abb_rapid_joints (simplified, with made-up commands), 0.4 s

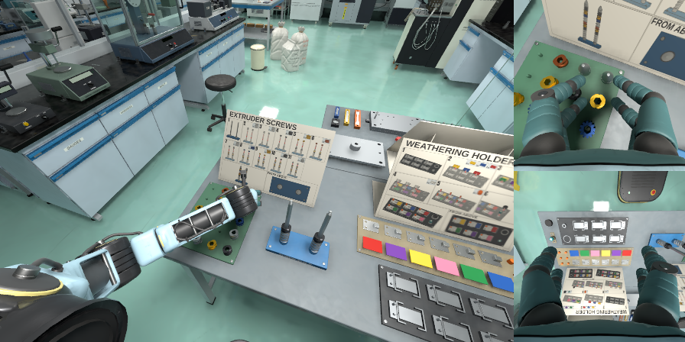R joints 17 112 2 108 -63 101 107, 360 -427 432, 0 0 -100, 0 100 0, 112, tips 19 -66 131, 19 66 131, -19 66 131, -19 -66 131. L joints 21 30 -44 97 1 -74 155, 553 213 70, 60 21 -77, 33 -94 0, 36, tips 19 26 131, 19 -26 131, -19 -27 131, -19 26 131. Torso joints 773. Base. Head 19 46. Camera 130 25 687, 66 23 -72, 32 -95 0
T_ROB_R: MoveAbsJ [16.8,112.4,1.8,107.5,-63.1,101.1,107.1], v10, fine, tool0;
T_ROB_R: g_MoveTo 111.7;
T_ROB_R: Set_thumb [18.6,-65.9,131.2];
T_ROB_R: Set_index [18.6,65.7,131.2];
T_ROB_R: Set_middle [-18.6,65.7,131.2];
T_ROB_R: Set_ring [-18.6,-65.7,131.2];
T_ROB_L: MoveAbsJ [21.4,30.1,-44.2,97.3,0.6,-73.7,155.5], v10, fine, tool0;
T_ROB_L: g_MoveTo 36.5;
T_ROB_L: Set_thumb [18.6,26.4,131.3];
T_ROB_L: Set_index [18.6,-26.3,131.0];
T_ROB_L: Set_middle [-18.6,-26.5,131.1];
T_ROB_L: Set_ring [-18.6,26.0,131.3];
Set_torso [773.4];
Set_base [0.0,0.0,0.0];
Set_head [18.8,45.9];

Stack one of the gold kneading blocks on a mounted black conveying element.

T_ROB_R: MoveAbsJ [16.7,112.4,1.9,107.4,-63.1,101.1,107.1], v10, fine, tool0;
T_ROB_L: MoveAbsJ [21.5,30.0,-44.1,96.8,0.5,-73.4,155.5], v10, fine, tool0;
T_ROB_L: g_MoveTo 36.8;
T_ROB_L: Set_thumb [18.6,26.5,131.4];
T_ROB_L: Set_index [18.6,-26.6,131.1];
T_ROB_L: Set_middle [-18.6,-26.8,131.2];
T_ROB_L: Set_ring [-18.6,26.3,131.3];
Set_base [0.0,-0.1,0.0];
